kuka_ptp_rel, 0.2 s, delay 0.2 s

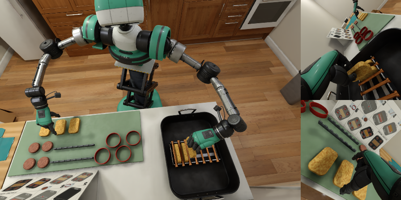R joints 76 59 -70 90 77 -55 4, 600 -266 59, 0 0 -100, 90 44 0, 66, tips 15 -8 124, 15 102 124, 6 44 74, -10 40 66, -21 39 60. L joints 44 72 -16 68 116 -83 -83, 513 495 148, 31 -11 -94, -39 89 -23, 6, tips 15 -32 124, 15 -61 125, 7 -45 64, -10 -42 57, -22 -41 52. Torso joints 243. Base. Camera 721 369 846, -48 -17 -86, -30 95 -2

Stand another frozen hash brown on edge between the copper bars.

L: PTP_REL {A1 -0.80, A2 -0.16, A3 -0.01, A4 -0.17, A5 -0.22, A6 0.47, A7 -0.55}
L: GRIP(0.0)
